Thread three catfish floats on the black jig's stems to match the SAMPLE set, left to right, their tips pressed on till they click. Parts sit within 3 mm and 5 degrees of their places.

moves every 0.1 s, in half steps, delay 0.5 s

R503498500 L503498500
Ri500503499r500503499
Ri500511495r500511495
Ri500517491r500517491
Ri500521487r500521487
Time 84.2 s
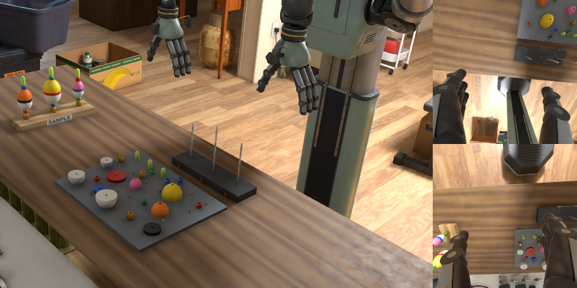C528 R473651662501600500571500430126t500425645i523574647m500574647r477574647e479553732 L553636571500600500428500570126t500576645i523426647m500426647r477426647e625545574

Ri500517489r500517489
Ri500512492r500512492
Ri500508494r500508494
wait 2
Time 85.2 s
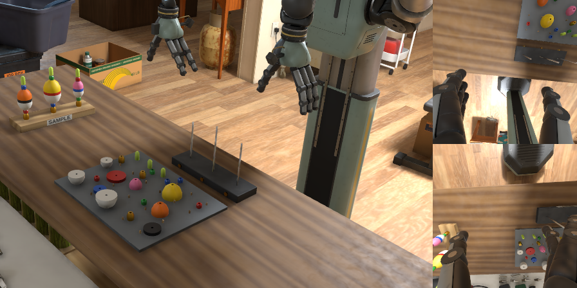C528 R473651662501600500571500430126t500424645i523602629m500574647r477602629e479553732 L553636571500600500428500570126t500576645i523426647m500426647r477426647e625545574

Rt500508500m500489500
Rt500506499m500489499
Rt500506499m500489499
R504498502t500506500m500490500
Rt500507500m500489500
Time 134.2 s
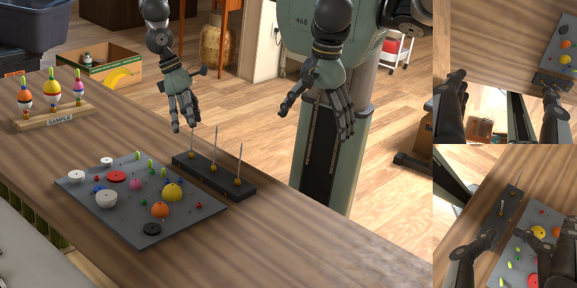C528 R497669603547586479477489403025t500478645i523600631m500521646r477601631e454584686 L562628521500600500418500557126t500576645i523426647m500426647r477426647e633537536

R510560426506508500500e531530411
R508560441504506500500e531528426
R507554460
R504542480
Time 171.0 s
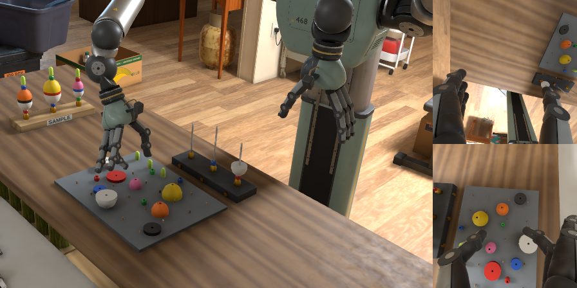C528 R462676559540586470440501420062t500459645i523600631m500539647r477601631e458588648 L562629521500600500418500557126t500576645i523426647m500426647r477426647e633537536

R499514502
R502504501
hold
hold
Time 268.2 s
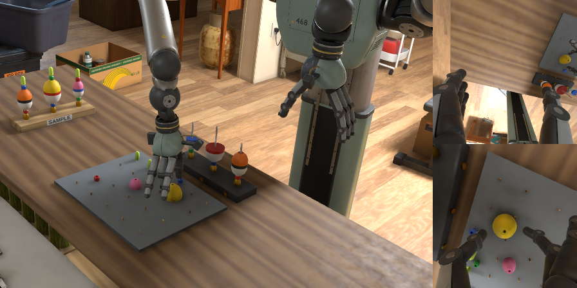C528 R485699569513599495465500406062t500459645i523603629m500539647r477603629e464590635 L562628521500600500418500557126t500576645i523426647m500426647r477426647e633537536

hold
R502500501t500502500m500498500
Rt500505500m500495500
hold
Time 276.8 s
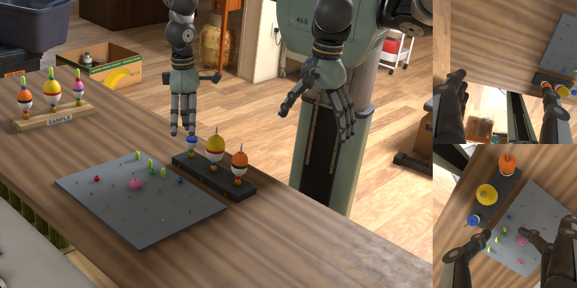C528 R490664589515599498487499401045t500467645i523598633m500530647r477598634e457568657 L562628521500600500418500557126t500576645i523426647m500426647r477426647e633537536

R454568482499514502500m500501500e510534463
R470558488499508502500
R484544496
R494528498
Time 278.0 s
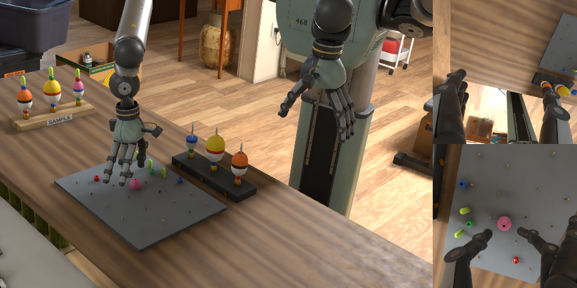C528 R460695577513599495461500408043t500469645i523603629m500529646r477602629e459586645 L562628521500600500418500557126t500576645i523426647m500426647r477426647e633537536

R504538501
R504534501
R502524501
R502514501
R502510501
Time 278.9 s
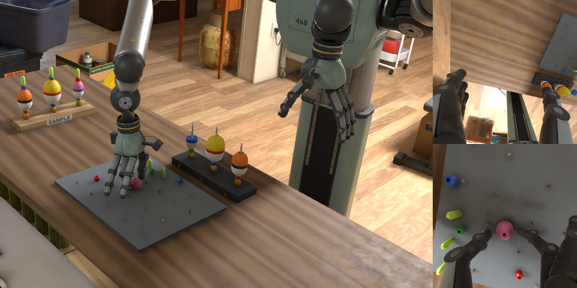C528 R460705577513599495461501408043t500469645i523603629m500529646r477602629e460592643 L562628521500600500418500557126t500576645i523426647m500426647r477426647e633537536

Rt500506500m500495500
hold
Rm500495500
Rt500506499m500495500
Rt500506499
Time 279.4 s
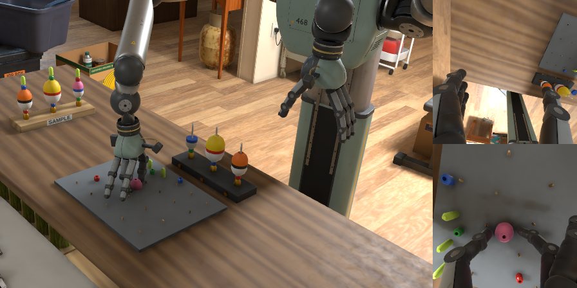C528 R460706577513599495461501408043t500469645i523603629m500529646r477602629e460593643 L562628521500600500418500557126t500576645i523426647m500426647r477426647e633537536

Rt500506499m500495500
Rt500506499m500495500
Rt500506500
Rt500503499i500499501m500496499r500499501
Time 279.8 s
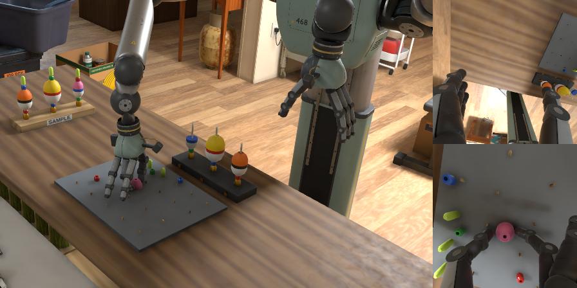C528 R460706578513599495461501408036t500471646i523603629m500525646r477602629e460593643 L562628521500600500418500557126t500576645i523426647m500426647r477426647e633537536

Rt500505499i500494505m500494498r500496504
Rr500494505
Rt500506499i500494505m500492498r500494505
Ri500494505m500493498r500494505
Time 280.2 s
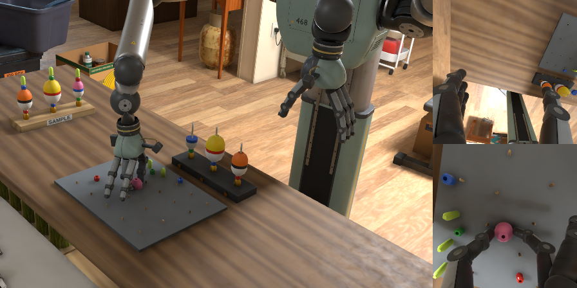C528 R460706577513599495461501408029t500474645i523603629m500520647r477602629e460593643 L562628521500600500418500557126t500576645i523426647m500426647r477426647e633537536

Ri500494505r500494505
Rr500494505
Ri500499500r500498502
R502498501
R502492501
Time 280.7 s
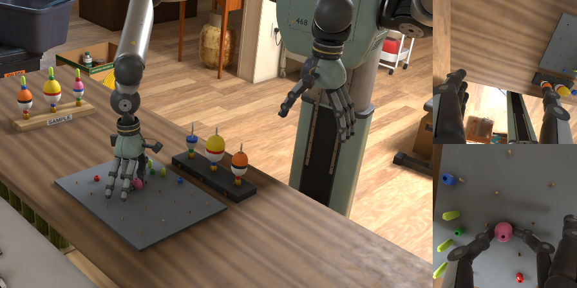C528 R460706577513599495461501408028t500474645i523597634m500520647r477597633e460593643 L562628521500600500418500557126t500576645i523426647m500426647r477426647e633537536

R502478501
R501460503
R505440509e493462512
R512424518500498500500
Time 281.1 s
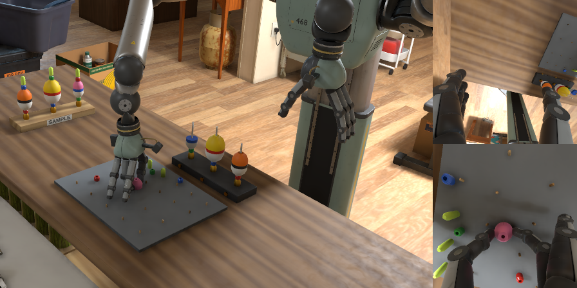C528 R460706577513599495461501408028t500474645i523592638m500519647r477592638e460593643 L562628521500600500418500557126t500576645i523426647m500426647r477426647e633537536

R524414531500494500500t500505499i500506496m500495499r500503498
R535412546500488500500r500504497
R540414557500486500500i500506495
R544416563502486501500m500493498e492454557
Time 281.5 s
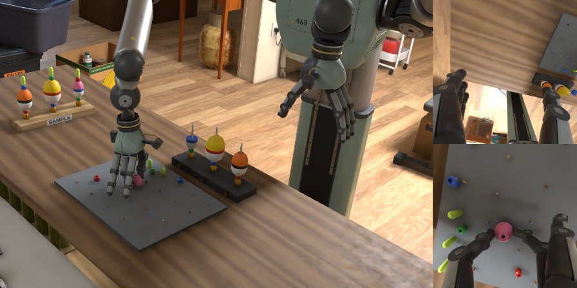C528 R460702577513599495461500408027t500474645i523589640m500520647r477591639e459590644 L562628521500600500418500557126t500576645i523426647m500426647r477426647e633537536

R551430567503486499500e495462556
R556446576501486498500t500505498i500502498m500492497r500501499e497474561
R558466581501490498500i500503498
R560484582503494499500
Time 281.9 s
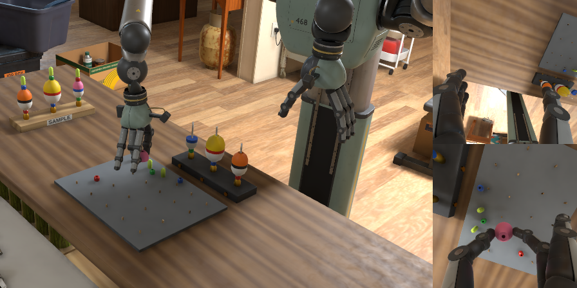C528 R465685584513599495465500406028t500475645i523592638m500520647r477593638e456580654 L562628521500600500418500557126t500576645i523426647m500426647r477426647e633537536

R555496573
R545498561t500504499m500494498
R534498546
R521498528i500501499r500504497
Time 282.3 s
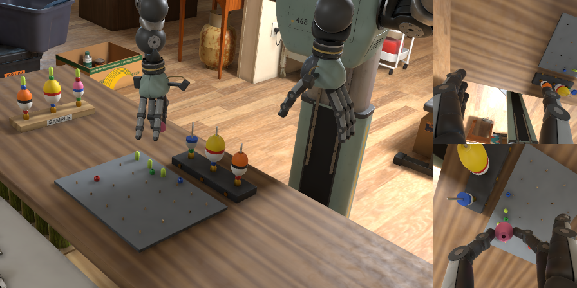C528 R475670598513599496475499403028t500475645i523591639m500520647r477593637e455572669 L562628521500600500418500557126t500576645i523426647m500426647r477426647e633537536

R513498516
Ri500502499
R504500501
hold
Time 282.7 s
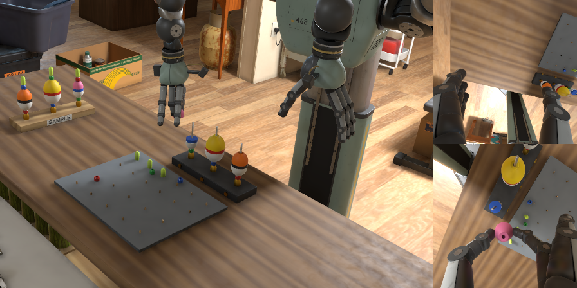C528 R486668614513599497478500403027t500475645i523594637m500520647r477591639e454573682 L562628521500600500418500557126t500576645i523426647m500426647r477426647e633537536

hold
R519502497i500499500r500503497
R533506492
R538512491i500498501e499496465
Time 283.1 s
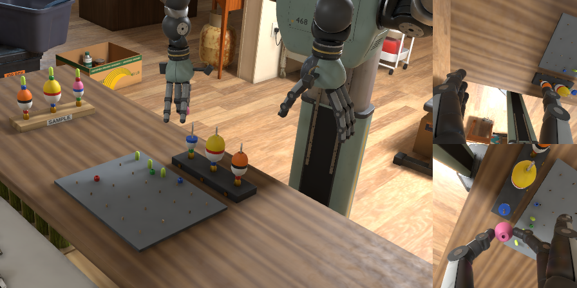C528 R489668618514599497478501403028t500475645i523593638m500520647r477592638e455574685 L562628521500600500418500557126t500576645i523426647m500426647r477426647e633537536

R532516491498500499500i500497502e498498471
R519516495
R509514499
R503514503
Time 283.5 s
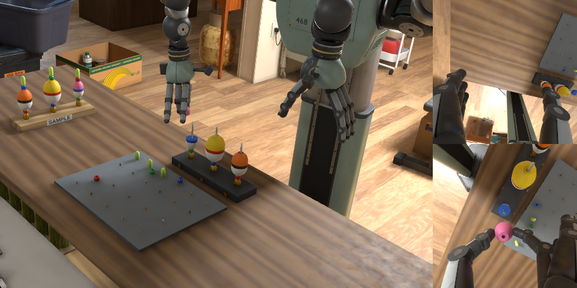C528 R490668618514599498478501403028t500475645i523595636m500520647r477593638e454574684 L562628521500600500418500557126t500576645i523426647m500426647r477426647e633537536

R501514503
R502522501
R502532501
R503540503
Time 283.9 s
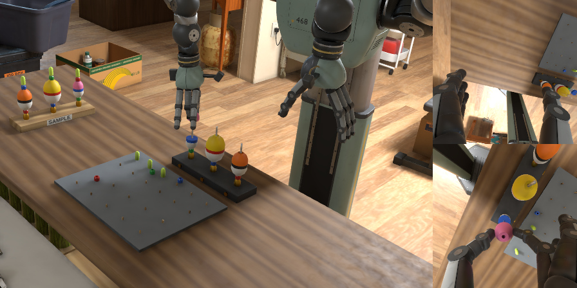C528 R496672616514599497478501402028t500475645i523592637m500520647r477591639e454574678 L562628521500600500418500557126t500576645i523426647m500426647r477426647e633536536

R503546503
R503538503
R503526503
Rm500492498
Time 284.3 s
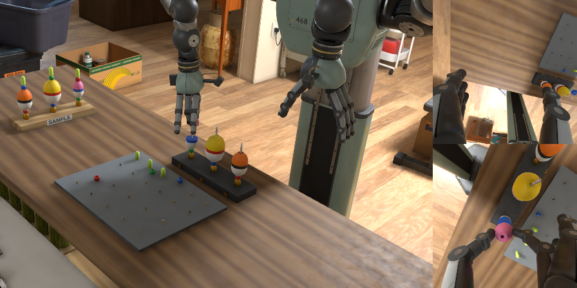C528 R496676616514599497478500403027t500475645i523591638m500520646r477591639e454576677 L562628521500600500418500557126t500576645i523426647m500426647r477426647e633537536

R503502503t500502500m500493498
Ri500499501
Rt500503500i500498501m500492498r500504497
Rm500494498r500503498
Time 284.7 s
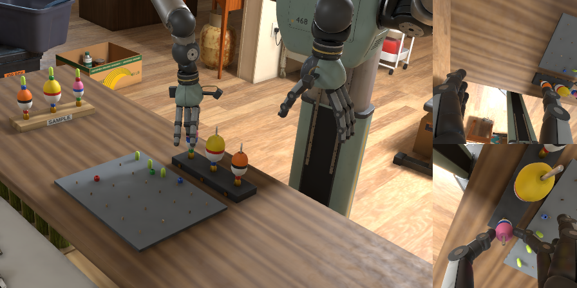C528 R496684616514599498478501402027t500476645i523591638m500520647r477591639e453581674 L562628521500600500418500557126t500576645i523426647m500426647r477426647e633537536

Rt500501500i500500499m500498500r500501499
Rt500499500i500502499m500501500r500499500
R502500501r500499501
Rt500499500m500501500r500497502
Rt500498500
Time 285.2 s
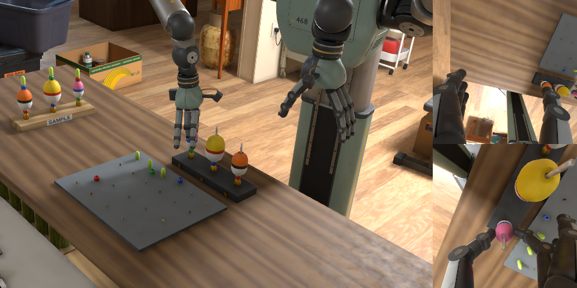C528 R496686616514599497478500402027t500476645i523590638m500521647r477591639e453582674 L562628521500600500418500557126t500576645i523426647m500426647r477426647e633537536

Rt500496500m500503500r500498501
Rt500495500i500503498m500506500r500505497
Ri500507495m500505500r500510493
Rt500499500i500509493r500511492
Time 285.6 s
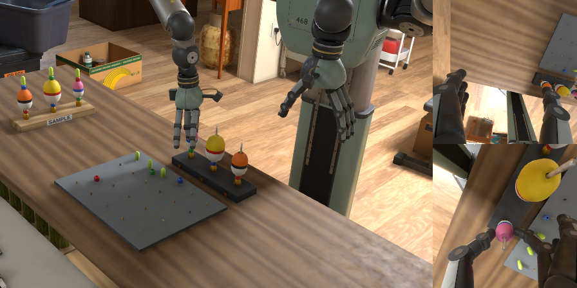C528 R496686616514599497478500402029t500475645i523591638m500522647r477591638e453582674 L562628521500600500418500557126t500576645i523426647m500426647r477426647e633537536

Ri500508494r500508493
R502492501r500505495
R502484501i500503497
R502476501r500503498
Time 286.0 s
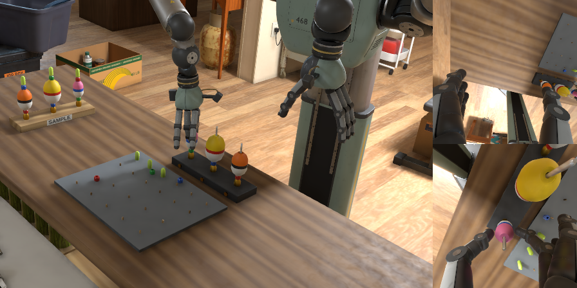C528 R496687616514599497478500402037t500471645i523593637m500526647r477591638e453582674 L562628521500600500418500557126t500576645i523426647m500426647r477426647e633537536

R502468501r500502498e501480503
R502460501r500504496
R501452498t500502500m500498500r500503497
R499450491t500506500m500494500
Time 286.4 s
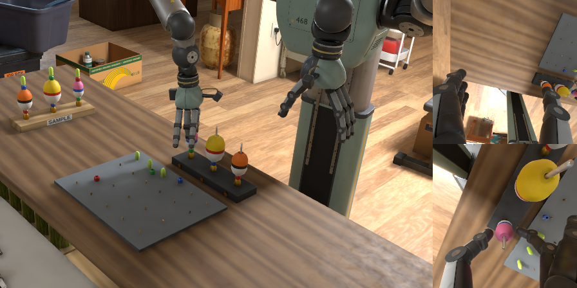C528 R496686616514599497478500402040t500470645i523602630m500528647r477598633e453581674 L562628521500600500418500557126t500576645i523426647m500426647r477426647e633537536

R498454484
R495464470500498500500t500506500m500494500
R492476460501496498500t500503499i500499501m500495499r500500501
R490490455500492494500t500505499i500496503m500492498r500495504
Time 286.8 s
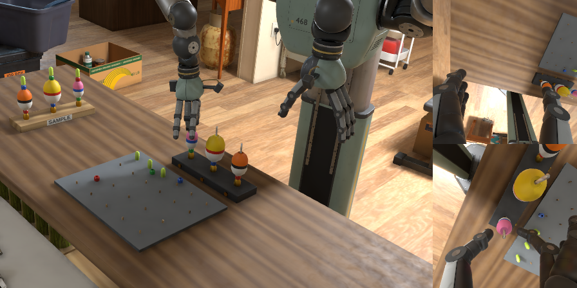C528 R496678616514599497478500402039t500471645i523602629m500528647r477600631e454578676 L562628521500600500418500557126t500576645i523426647m500426647r477426647e633537536

R489504452500486489500t500501500i500501500m500499500r500501500e504494458
R490516455501478486500
R489524457501474481500m500503501r500503498
R491532462500472478500r500504497
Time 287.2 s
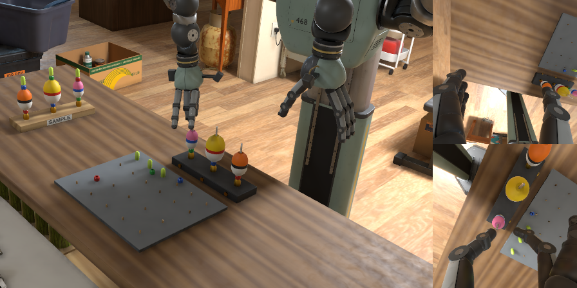C528 R495669611514599497479500402027t500476645i523602629m500522647r477602629e454574675 L562628521500600500418500557126t500576645i523426647m500426647r477426647e633537536

R491538464500472478500r500502498
R493542469500472478500
R493542474500472478500
R494544476500474483500r500502498
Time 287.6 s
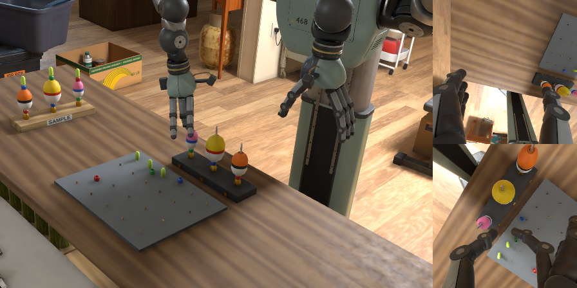C528 R493671601524597500491503400023t500478645i523603629m500519646r477600631e455572667 L562628521500600500418500557126t500576645i523426647m500426647r477426647e633537536

R494546476500478485500
R497544480501484487500
R497540486500490494500
R498534493
